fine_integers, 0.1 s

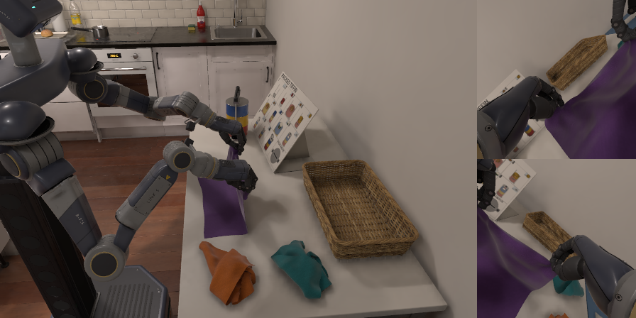R 578 -135 1007, 33 8 -94, 92 20 34, 0, tips 16 48 121, 23 55 124, 6 55 124, -10 43 56, -22 42 51. L 580 87 997, 34 -8 -94, -91 22 -35, 0, tips 16 -61 116, 24 -50 124, 5 -41 118, -10 -43 56, -22 -42 51. Base. Camera 499 -874 1604, 7 83 -55, 100 -8 0
57800,-13542,100743,18138,22610,4023,0,1609,4780,12118,2319,5472,12377,573,5521,12401,-1004,4345,5583,-2161,4190,5061,57980,8744,99676,-17975,22717,-4061,0,1582,-6066,11595,2404,-4993,12399,503,-4054,11810,-1013,-4340,5581,-2181,-4170,5085,0,0,0

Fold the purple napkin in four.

57829,-13535,101695,18136,22608,4025,0,1664,5773,11668,2200,4924,12158,599,4981,12104,-1025,4281,5632,-2121,4190,5057,58007,8754,100574,-17971,22716,-4061,0,1934,-7227,10833,1939,-3657,11692,489,-3903,11692,-1044,-4303,5590,-2135,-4158,5108,0,-6,-1
